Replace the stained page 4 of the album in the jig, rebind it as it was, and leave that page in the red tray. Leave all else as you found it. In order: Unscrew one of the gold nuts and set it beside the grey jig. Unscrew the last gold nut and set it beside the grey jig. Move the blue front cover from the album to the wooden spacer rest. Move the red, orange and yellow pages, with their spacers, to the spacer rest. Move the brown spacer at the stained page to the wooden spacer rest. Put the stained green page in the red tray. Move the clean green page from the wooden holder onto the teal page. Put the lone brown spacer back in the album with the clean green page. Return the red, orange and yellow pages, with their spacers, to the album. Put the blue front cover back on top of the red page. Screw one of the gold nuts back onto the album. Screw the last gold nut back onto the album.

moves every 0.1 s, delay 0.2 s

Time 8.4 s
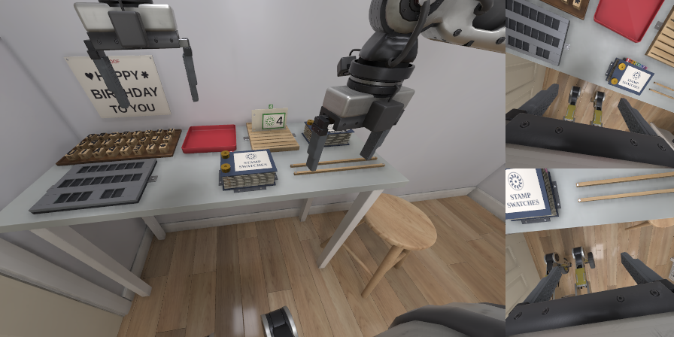C542 R538548310500600500597500526110e605506286 L455526328500600500597500526110e415485269 E484541

hold
B500500497
B500500488
B500500477
R501500500 L501500500 B500500465
B500500455
L501500500 B500500446
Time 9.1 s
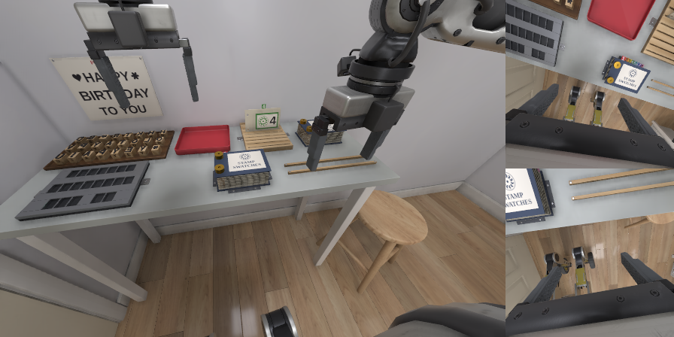C542 R538548310500600500597500526110e605506286 L455526328500600500597500526110e416485269 E484541

B500500438
L501500501 B500500431
R501500499 B500500427
B500500424
B500500423
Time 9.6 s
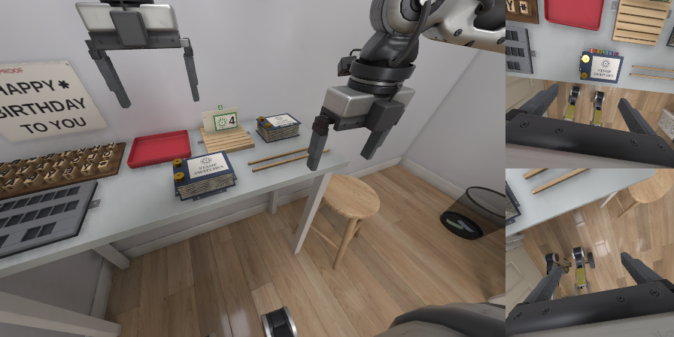C542 R538548310500600500597500526110e605506286 L455526328500600500597500526110e416485269 E484541

B500500423
B500500426
B500500430
B500500437
B500500444
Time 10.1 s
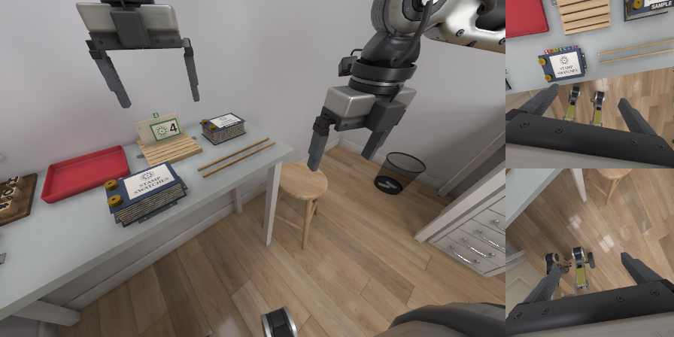C542 R538548310500600500597500526110e605506286 L455526328500600500597500526110e416485269 E484541

B500500453
R499500501 B500500462
L499500499 B500500473
B500500485
R499500500 B502500495
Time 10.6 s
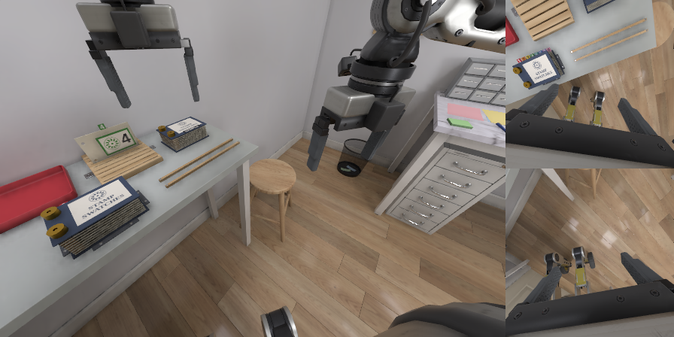C542 R538548310500600500597500526110e605506286 L455526328500600500597500526110e416485269 E484541

L499500500 B511500500
B525500501
B539500500
B550500499
B557500499
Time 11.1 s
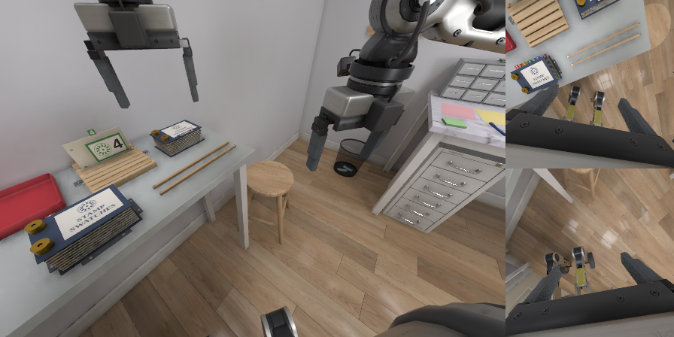C542 R538548310500600500597500526110e605506284 L455526328500600500597500526110e416485266 E484541

B559500500
B557500500
B550500500
B540500500
B528500500
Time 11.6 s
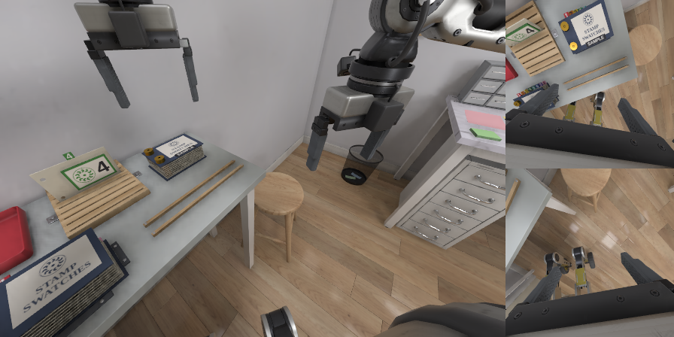C542 R538548310500600500597500526110e605506286 L455527328500600500597500526110e416485268 E484541

B514500500
B503500504
B498500515
B498500530
L498500500 B500500543
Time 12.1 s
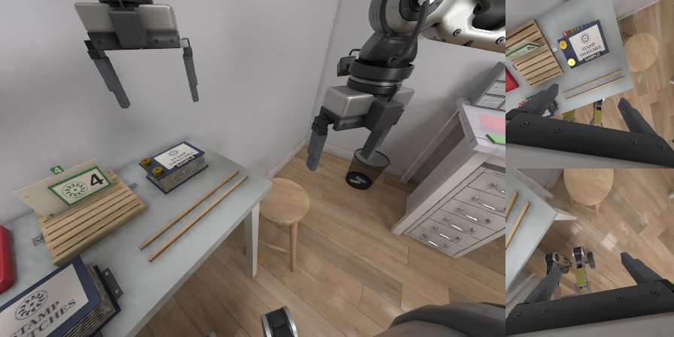C542 R537548310500600500597500526110e605506285 L455526328500600500597500526110e416485270 E484541

R499500500 B501500554
R499500500 B501500563
B500500569
B500500573
B500500573
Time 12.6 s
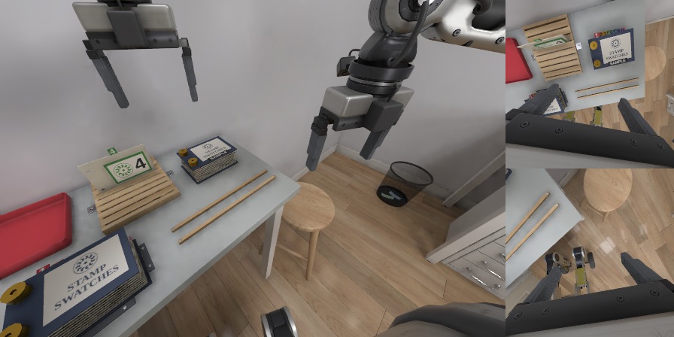C542 R537548310500600500597500526110e604506286 L454526328500600500597500526110e415485268 E484541

R499500501 L499500500 B500500570
B500500565
R500500500 L500500500 B500500558
B500500547
R501500499 L501500500 B500500535
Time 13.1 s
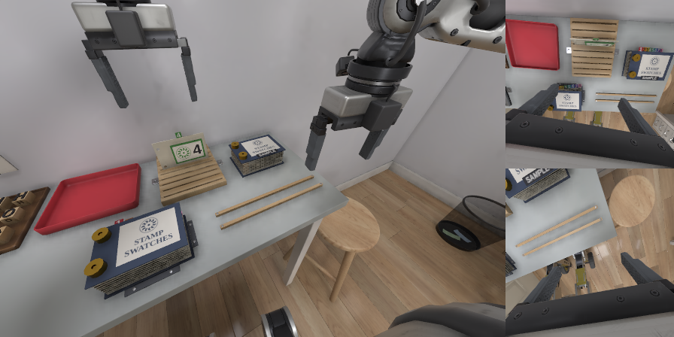C542 R537548310500600500597500526110e604505286 L454526328500600500597500526110e415485268 E484541

B500500521
R501500500 L502500500 B500500508
R501500500
R501500500
hold
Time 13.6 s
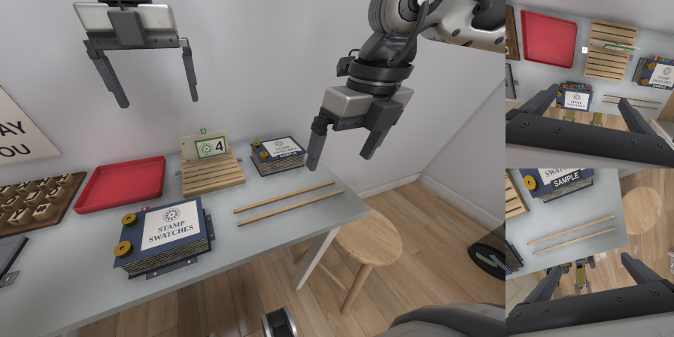C542 R537548310500600500597500526110e604506286 L455526328500600500597500526110e415485269 E484541

hold
E503501
E520509
E544521
E561530
E558528
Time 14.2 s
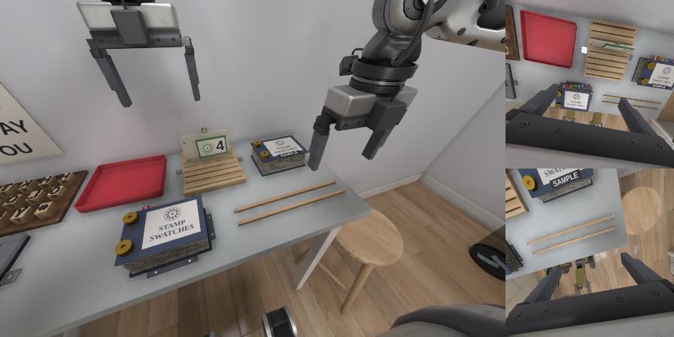C543 R541548308500600500598500522110e607505282 L459526330500600500598500521110e417484272 E487542

hold
hold
hold
hold
hold
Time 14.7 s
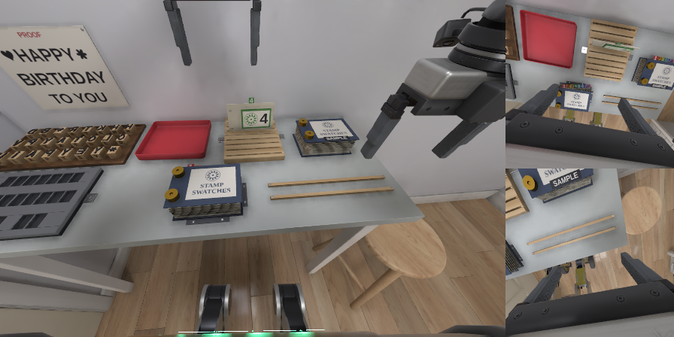C549 R558545297500600500600500499110e616503257 L483523337500600500600500499110e430482290 E500549

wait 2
R502505504500514500500 L495507491500498500493
R504511508500530500500 L490515482500495500481
R504515510500540500500 L485521474500492500500
R505516512500545500500e500501501 L482525469500491500488
R506517513500547500500e500500501 L480527466500491500500
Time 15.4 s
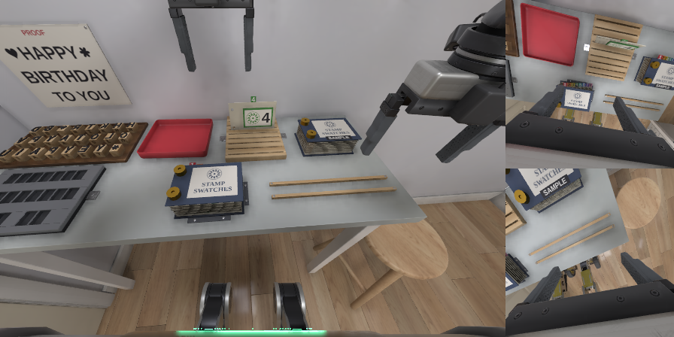C549 R560549299500600500595500469110e617504257 L481528332500600500600500504091e421481288 E500549

R506516513500547500500e500501502 L480527466499491500487
R506517512500547500500e500502502 L481527466499490500500
R506516511501545500500e499502502 L481527466500490500488
R505512509501536500500 L480526466500491500500
R503508506500525500500 L480527466499491500490e476504484
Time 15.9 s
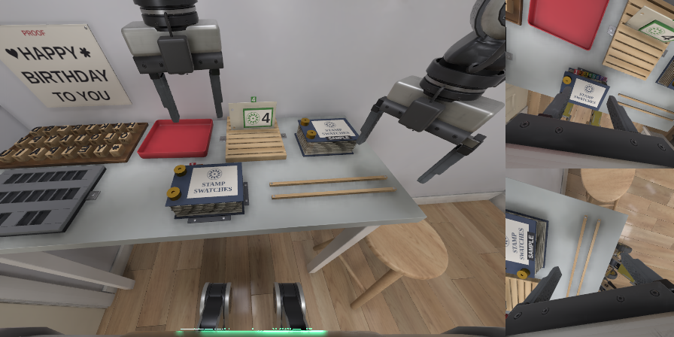C549 R563559307500600500529500404110e616504258 L469544312500600501597500524054e404483280 E500549

R501505504500513500500 L482526468499491500500
L484522471500492500496
L488516478500494500500
L492511486499496500500
L496506494
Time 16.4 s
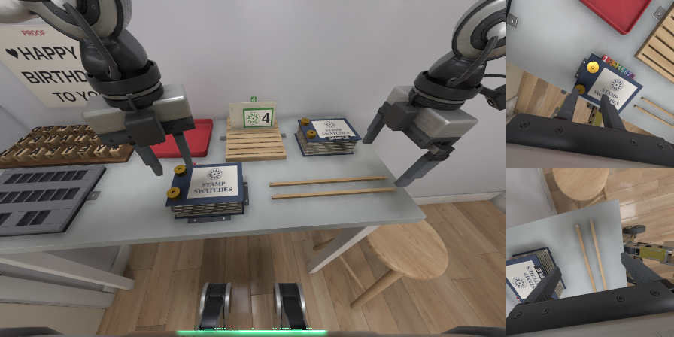C549 R564561308500600500506500400110e616505259 L460556297500600501593499538040e392486273 E500549

hold
hold
hold
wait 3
L499510500500500500497
L499520499500500500496
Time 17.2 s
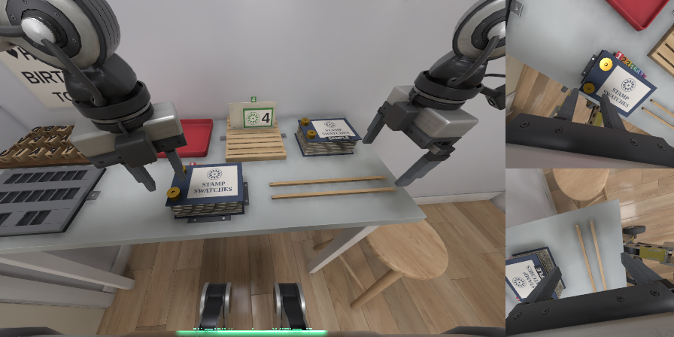C549 R564561308500600500506500400110e616505259 L458558294500600500592500540040e391487272 E500549

L499520500e502504505
L499516500
L500512500
L500510500
hold
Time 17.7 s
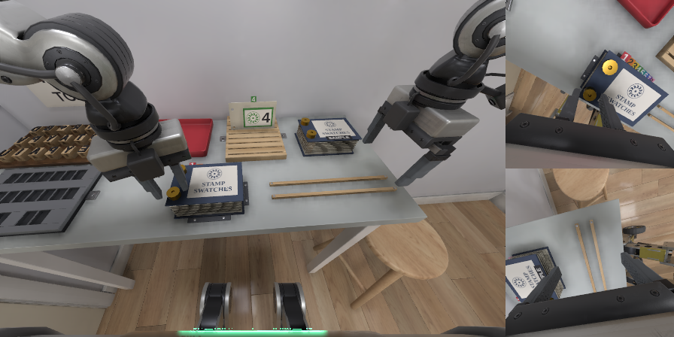C549 R564561308500600500506500400110e616505259 L458567294500600500592500540036e392489275 E500549

hold
L500500500
L500500500500500500477
hold
hold
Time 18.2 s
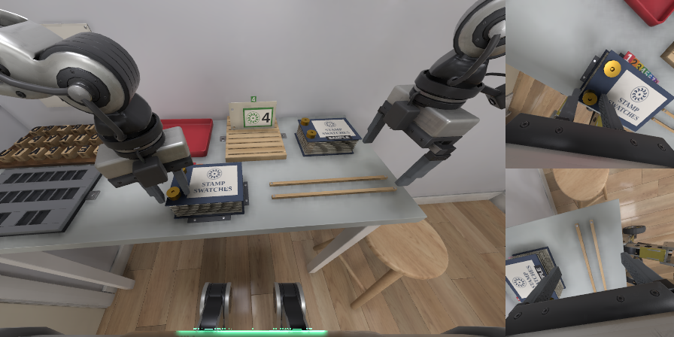C549 R564561308500600500506500400110e616505258 L458569294500600500592500540032e392490276 E500549

hold
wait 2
L500500500500479500500
L500500501500457500500e506490497
L500500501500448500500
L500500501500448500500e501498500
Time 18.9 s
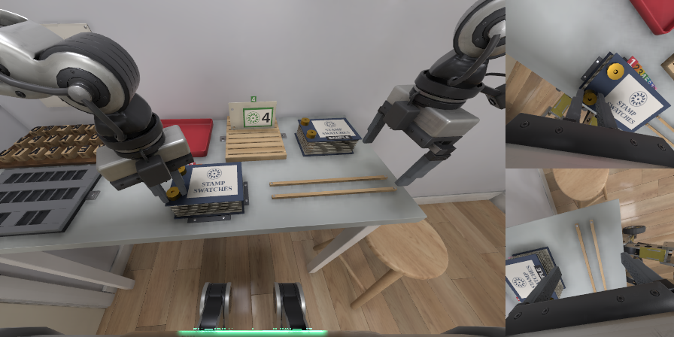C549 R564561308500600500506500400110e616505259 L458569294500600500575500566023e393488275 E500549

L500500501500449500500
R500500500 L500500501500449500500e499503501
L500500500500449501500
L500500500500449500500
L500500500500449500500e499501500
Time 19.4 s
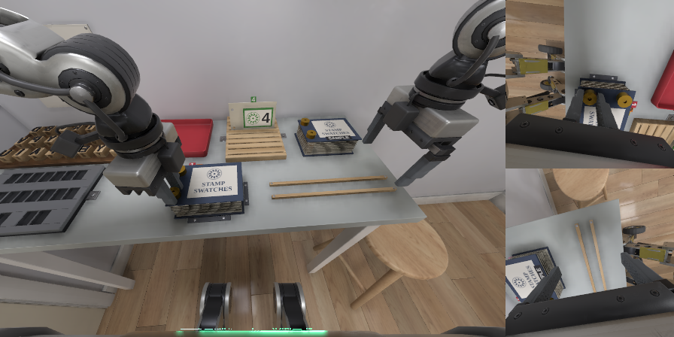C549 R564561308500600500506500400110e616505258 L458569294500600500489500599023e393487275 E500549

L500500500500448500500
L500500500500448500500e500501501
L500500500500449500500
L500500501500449500500e501499500
L500500501500449500500e499503501
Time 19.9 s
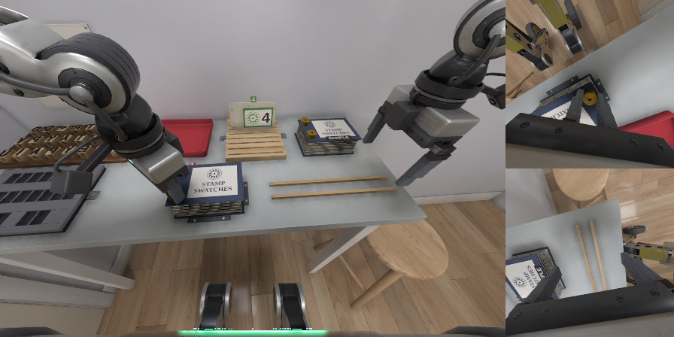C549 R564561308500600500506500400110e616505258 L458569294500600500412500547023e393487275 E500549

L500500500500449500500
L500500500500449500500e501500500
L500500500500449500500e500501501
L500500500500448500500
L501500500500448500500e500502501
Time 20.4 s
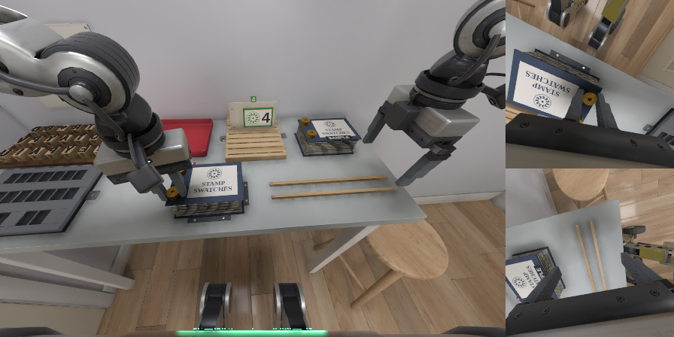C549 R564561308500600500506500400110e616505258 L458569294500600500416500446023e393487275 E500549

L501500500500449500500
L500499501500449500500
L500499501500452500510
L500500500500470500509
hold
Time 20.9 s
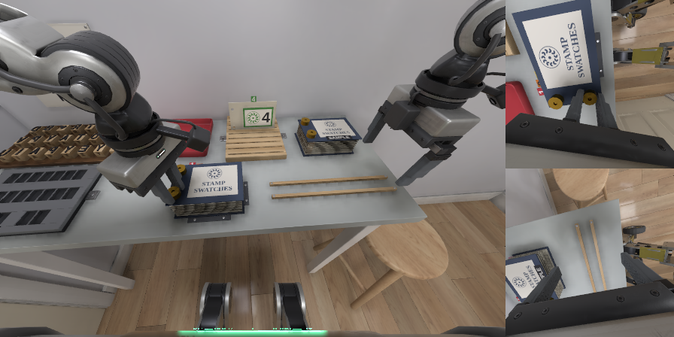C549 R564561308500600500506500400110e616505258 L458568294500600500486500401025e395485274 E500549

hold
L500500500500500500500
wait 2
L500500500500523500500
L500500500500546500500
L500500500500553500500e494510504
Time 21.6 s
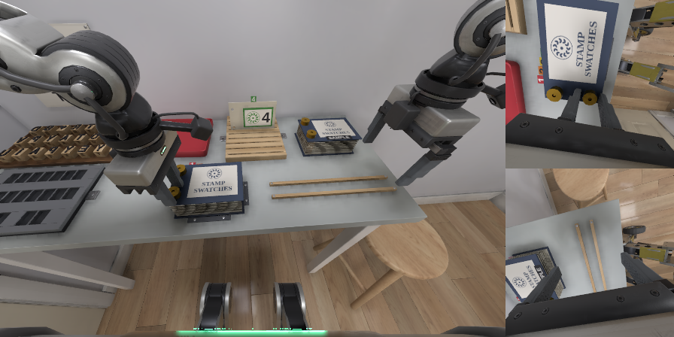C549 R564561308500600500506500400110e616505258 L458568294500600500472500404032e394485274 E500549

L500500500500554500500
L500500500500554500500
L500500500500554500500e496509503
L500500500500554500500
L500500500500554500500
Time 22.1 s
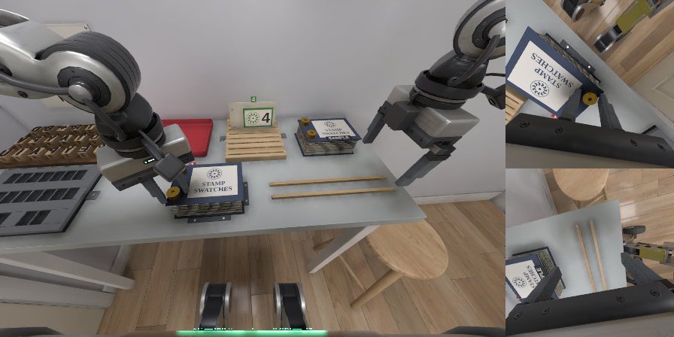C549 R564561308500600500506500400110e616505258 L458568294500600500407500464032e391491276 E500549

L500500500500554500500e497508502
L500500500500554500500
L500500500500554500500
L500500500500554500500e498508503
L500500500500554500500
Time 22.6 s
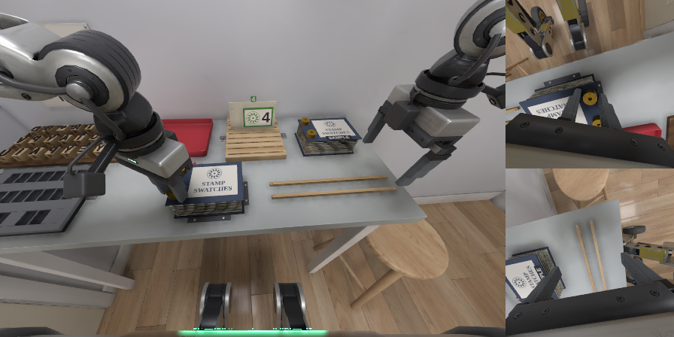C549 R564561308500600500506500400110e616505258 L458568294500600500420500561032e389496278 E500549

L500500500500555500500
L500501500500555500500e498506502
L500500500500554500500
L500500500500554500500
L500500500500554500500e498507501
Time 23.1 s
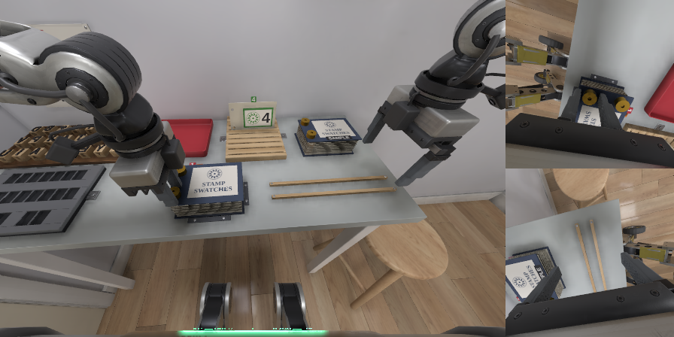C549 R564561308500600500506500400110e616505259 L458569294500600500511500599032e388501279 E500549

L500500500500554500500
L500500500500554500500
L500500500500554500500e500506502
L500500500500554501500
L500500500500554500500e500504501
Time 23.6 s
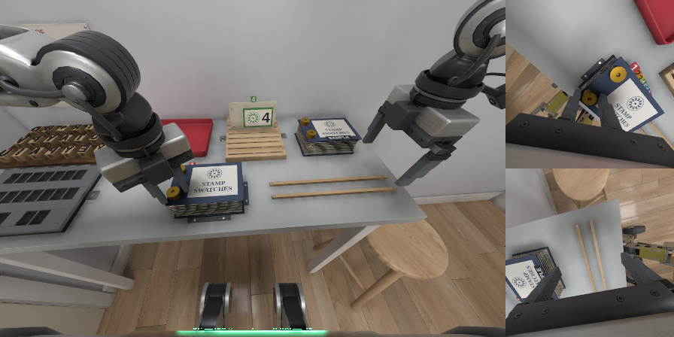C549 R564561308500600500506500400110e616505258 L458568294500600500594500533032e387505280 E500549

L500501500499554500500
L500500500500554500500
L500500500500554500500e501504502
L500500500500554500500
L500500500500551500500
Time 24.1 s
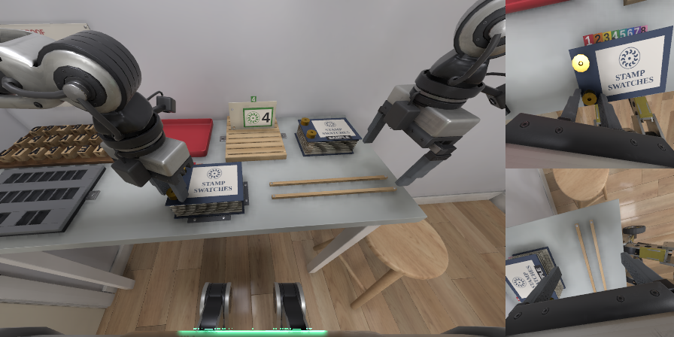C549 R564561308500600500506500400110e616505258 L458568294500600500584500445032e387507281 E500549

L499500500500532500500
L500500500
hold
L500500500500500500480
L500500500
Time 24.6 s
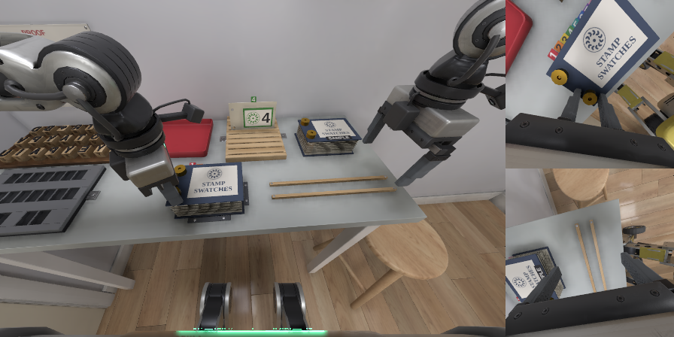C549 R564561308500600500506500400110e616505258 L458568294500600500548500413032e387509281 E500549

hold
hold
L500500500500496500500
L500500500500477500500e502494499
L500500500500457500500
L500500500500448500500
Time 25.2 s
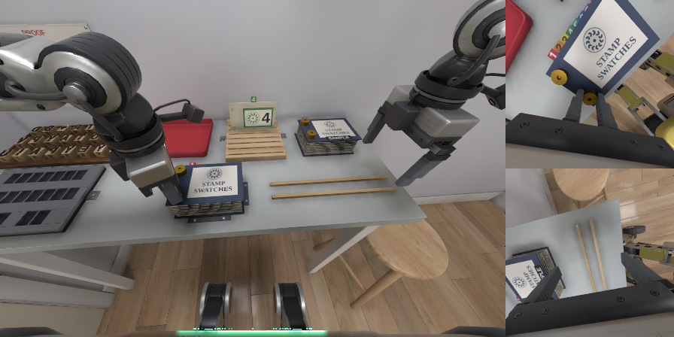C549 R564561308500600500506500400110e616505258 L458569294500600500561500420024e387508281 E500549

L500500500500446500500e502494499
L500500500500445500500
L500500500500445500500
L500500500500445500500e502493498
L500500500500446500500
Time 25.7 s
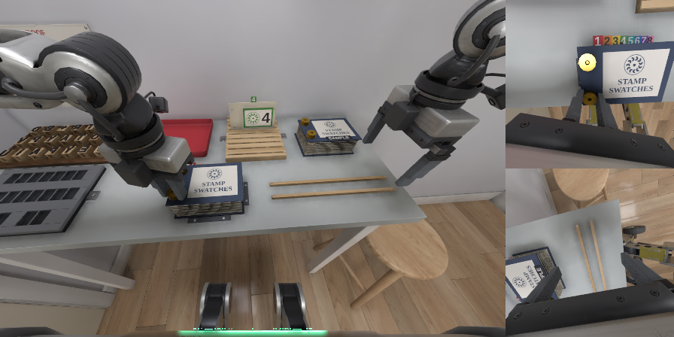C549 R564561308500600500506500400110e616505258 L458568294500600500600500499024e387506281 E500549

L500500500500446500500
L501500500500445500500e502492499
L501500500500445500500
L500500500500446500500
L500500500500446500500e502492498
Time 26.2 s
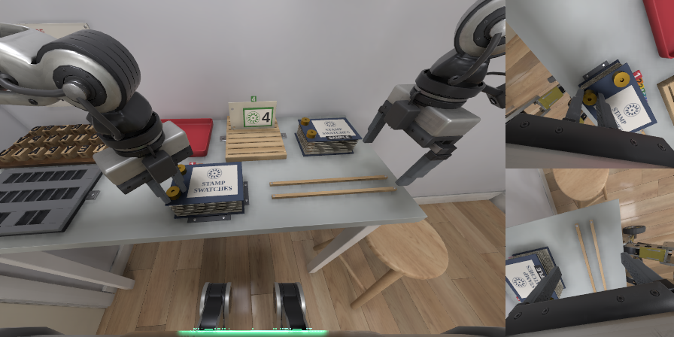C549 R564561308500600500506500400110e616505259 L458568294500600500544500590024e388502280 E500549

L500500500500445500500
L500500500500445500500
L500500501500445500500e502490497
L500500501500445500500
L500500501500446500500
